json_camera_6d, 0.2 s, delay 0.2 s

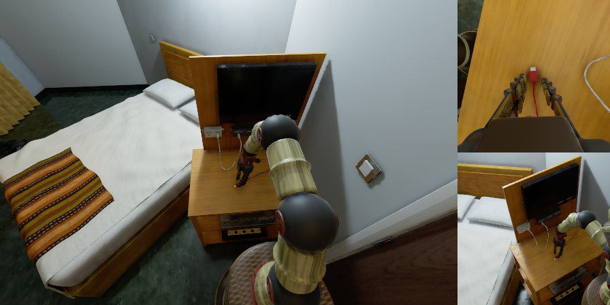R 71 177 1083, -16 70 69, -44 -68 59, 37. Base. Camera 1741, 0 -66 -75
{"arm": {"position": [0.071, 0.177, 1.083], "rotation": [-0.883, 0.214, -0.418, -0.442, -0.678, 0.587], "gripper": 0.037}, "base": [0.000, 0.000, 0.000]}

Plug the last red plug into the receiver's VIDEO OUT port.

{"arm": {"position": [0.071, 0.180, 1.086], "rotation": [-0.883, 0.213, -0.418, -0.441, -0.682, 0.584], "gripper": 0.037}, "base": [0.000, 0.000, 0.000]}
